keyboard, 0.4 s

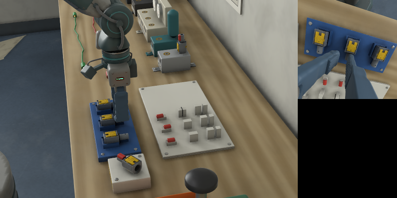R -99 631 1000, -1 100 0, -17 0 99, 21. Base. Camera 681, -2 51 86, 100 5 0

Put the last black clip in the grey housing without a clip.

> d48 r18 w14 i3 e1 l8
